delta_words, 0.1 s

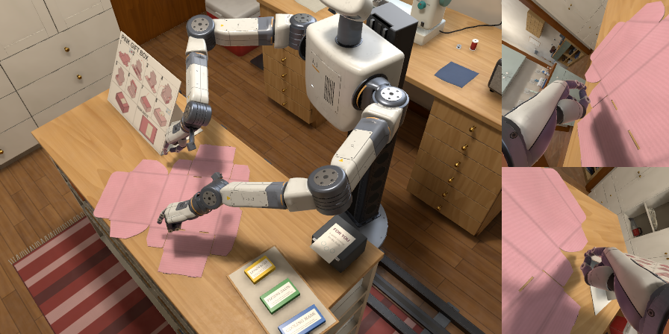R -325 1185 1091, 9 97 24, -99 7 8, 0, tips 33 78 94, 29 110 122, 5 40 64, -10 38 59, -22 37 54. L -309 1184 756, -21 96 -18, 96 18 -20, 0, tips 32 -78 95, 29 -110 122, 5 -40 64, -10 -38 59, -22 -37 55. Base. Camera 2092, -6 77 64, 100 7 0

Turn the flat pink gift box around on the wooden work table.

R right 0 tipaway 0i500500500m500500500r500500500l500499500 L left 48 down 12 near 13 cw 4 tipleft 2t500500500m500500500r500500500l500501501 B500500500
